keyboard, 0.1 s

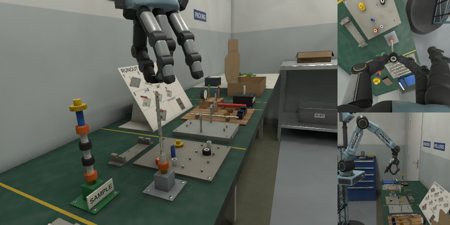R -31 39 462, 3 100 -5, 56 -6 -83, 21, tips 0 -24 175, 30 96 176, 0 20 178, -30 94 176. Camera 1079, -2 27 96, 100 7 0

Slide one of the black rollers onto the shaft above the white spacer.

> f8 x15
